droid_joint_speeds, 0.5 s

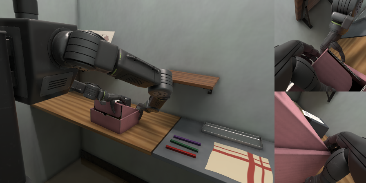R joints 66 37 -108 62 12 18 77, 610 -160 63, 14 37 -92, 74 58 35, 60, tips 13 3 104, 18 76 105, 3 75 105, -10 76 102, -23 77 91. L joints 56 18 -97 103 -11 -62 85, 484 -98 139, 40 -21 -89, -79 41 -45, 68, tips 12 1 104, 18 -79 106, 3 -79 105, -11 -79 102, -23 -79 90. Torso joints 821. Base. Camera -332 -563 528, 87 39 -29, 42 -90 7

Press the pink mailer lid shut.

[0.00, 0.00, 0.00, 0.00, 0.00, 0.00, 0.00, 0.26, 0.000, 0.000, 0.000, 0.002, -0.002, 0.000, 0.000, 0.000, 0.000, 0.000, 0.000, 0.000, 0.000, 0.000, 0.000, -0.14, 0.03, -0.03, -0.03, -0.38, 0.05, 0.17, 0.20, 0.000, 0.000, 0.000, 0.000, 0.000, 0.000, 0.000, 0.000, 0.000, 0.000, 0.000, 0.000, 0.000, 0.000, 0.000, 0.000, 0.000, 0.000, 0.000]
